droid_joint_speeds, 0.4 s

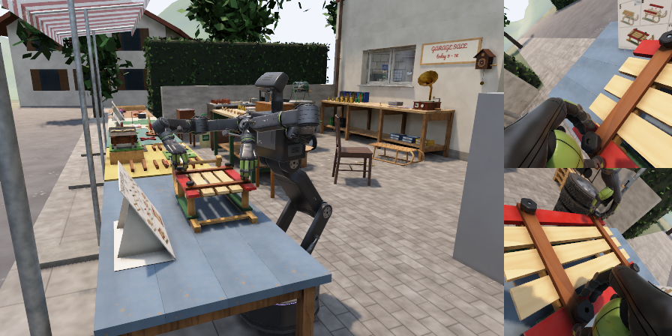R joints 90 13 -77 42 116 -89 -75, 582 -54 178, 1 1 -100, -27 96 0, 40, tips 15 20 124, 24 74 125, 6 74 125, -10 40 66, -21 39 59. L joints 121 48 -115 127 77 -99 128, 419 248 182, 0 -2 -100, -58 -81 1, 40, tips 15 -19 124, 24 -74 125, 6 -74 125, -10 -40 66, -21 -39 60. Torso joints 412. Base. Camera 1257 1432 592, -58 -78 -25, -80 60 0

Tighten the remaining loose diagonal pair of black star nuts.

[0.00, -0.01, 0.00, -0.02, 0.00, -0.01, -0.02, 0.65, 0.000, 0.013, 0.000, -0.001, -0.013, 0.000, 0.000, -0.012, 0.000, 0.000, 0.000, 0.000, 0.000, 0.000, 0.000, 0.00, 0.00, 0.00, -0.01, 0.00, 0.00, 0.00, 0.64, -0.001, -0.011, 0.000, 0.001, 0.013, 0.000, 0.000, 0.010, 0.000, 0.000, 0.000, 0.000, 0.000, 0.000, 0.000, 0.000, 0.000, 0.000, 0.000]
